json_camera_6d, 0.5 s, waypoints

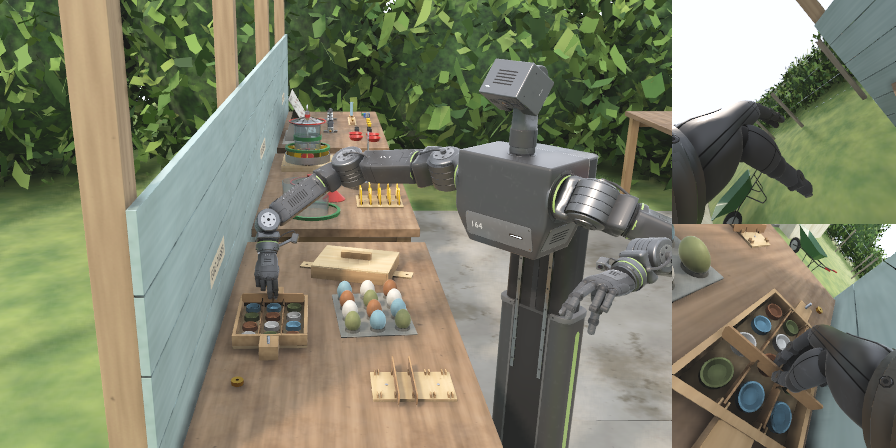R -175 196 1966, 0 92 38, 6 38 -92, 0, tips 13 31 104, 20 44 105, 5 43 105, -8 35 50, -18 34 45. L 432 172 1259, -47 88 -6, 66 40 64, 81, tips 13 11 103, 20 -89 104, 5 -90 105, -8 -34 56, -18 -32 50. Base. Camera 882, 0 -95 -32
{"right": {"position": [-0.175, 0.196, 1.966], "rotation": [0.998, -0.018, 0.053, 0.056, 0.384, -0.921], "gripper": 0.000, "thumb": [0.013, 0.031, 0.104], "index": [0.020, 0.044, 0.105], "middle": [0.005, 0.043, 0.105], "ring": [-0.008, 0.035, 0.050], "little": [-0.018, 0.034, 0.045]}, "left": {"position": [0.432, 0.172, 1.259], "rotation": [-0.582, -0.260, 0.770, 0.663, 0.397, 0.635], "gripper": 0.081, "thumb": [0.013, 0.011, 0.103], "index": [0.020, -0.089, 0.104], "middle": [0.005, -0.090, 0.105], "ring": [-0.008, -0.034, 0.056], "little": [-0.018, -0.032, 0.050]}, "base": [0.000, 0.000, 0.000]}

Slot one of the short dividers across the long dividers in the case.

{"right": {"position": [-0.175, 0.203, 1.970], "rotation": [0.997, -0.019, 0.075, 0.077, 0.278, -0.957], "gripper": 0.001, "thumb": [0.014, 0.037, 0.102], "index": [0.020, 0.041, 0.105], "middle": [0.005, 0.040, 0.104], "ring": [-0.008, 0.034, 0.051], "little": [-0.018, 0.034, 0.046]}, "left": {"position": [0.432, 0.172, 1.259], "rotation": [-0.583, -0.260, 0.770, 0.663, 0.397, 0.635], "gripper": 0.081, "thumb": [0.013, 0.010, 0.103], "index": [0.020, -0.089, 0.104], "middle": [0.006, -0.090, 0.105], "ring": [-0.008, -0.034, 0.056], "little": [-0.017, -0.032, 0.051]}, "base": [0.000, 0.000, 0.000]}
